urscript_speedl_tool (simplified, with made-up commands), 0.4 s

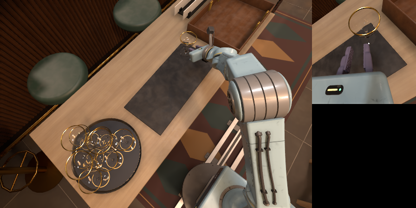R 172 600 540, -38 50 78, 90 1 43, 27. Base. Camera 731, -5 93 38, 100 5 0

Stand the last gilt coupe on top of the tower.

speedl(in_tool([-0.101, 0.035, 0.148, 0.00, 0.00, 0.00]), a=5)
rq_move(160)
set_base([0.000, 0.000, 0.000])
